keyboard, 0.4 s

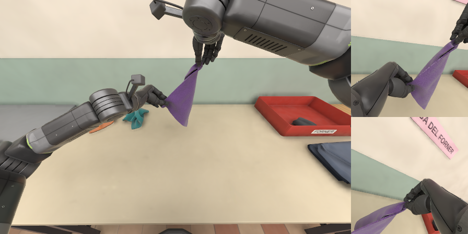R 82 107 435, 5 91 42, 33 -41 85, 0, tips 13 39 125, 23 51 126, 2 50 126, -13 47 122, -28 49 109. L -40 257 410, 72 63 30, 17 26 -95, 0, tips 15 -39 125, 21 -51 126, 4 -50 125, -13 -47 121, -28 -49 109. Base. Head 0 34. Camera 539, 0 64 77, 100 0 0

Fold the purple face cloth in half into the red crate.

R> d12 f22 s8 i2 q5 j2 L> a29 r25 i5 e8 j8
